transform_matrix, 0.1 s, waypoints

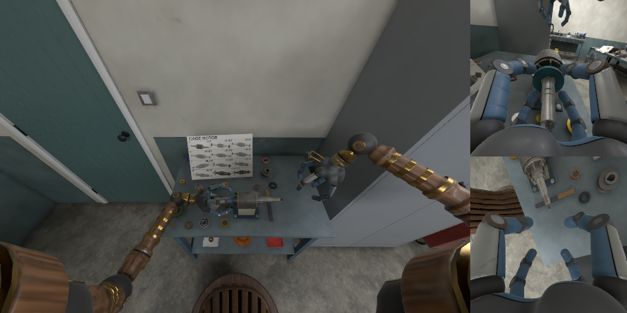R 525 -343 265, -1 37 -93, 40 -85 -34, 90, tips 0 -55 179, 55 0 179, 0 55 179, -54 0 179. L 537 31 115, 0 -100 0, -61 0 79, 74, tips 0 47 179, 47 0 178, 0 -47 179, -47 0 179. Base. Head 0 46. Camera 116 -2 895, 69 0 -72, 0 -100 0
right matrix: 0.918 0.396 -0.009 0.525 0.372 -0.853 0.366 -0.343 0.137 -0.339 -0.931 0.265; gripper: 0.090; thumb: 0.000 -0.055 0.179; index: 0.055 0.000 0.179; middle: 0.000 0.055 0.179; ring: -0.054 0.000 0.179
left matrix: 0.795 -0.607 -0.004 0.537 -0.004 0.002 -1.000 0.031 0.607 0.795 -0.001 0.115; gripper: 0.074; thumb: 0.000 0.047 0.179; index: 0.047 0.000 0.178; middle: 0.000 -0.047 0.179; ring: -0.047 0.000 0.179
base: 0.000 0.000 0.000
head: -0.002 0.804

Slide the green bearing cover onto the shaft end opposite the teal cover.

right matrix: 0.918 0.396 -0.005 0.525 0.369 -0.852 0.372 -0.344 0.143 -0.343 -0.928 0.265
left matrix: 0.795 -0.607 -0.003 0.537 -0.007 -0.005 -1.000 0.075 0.606 0.795 -0.009 0.115; gripper: 0.079; thumb: 0.000 0.050 0.179; index: 0.050 0.000 0.178; middle: 0.000 -0.050 0.178; ring: -0.049 0.000 0.179
head: -0.004 0.807
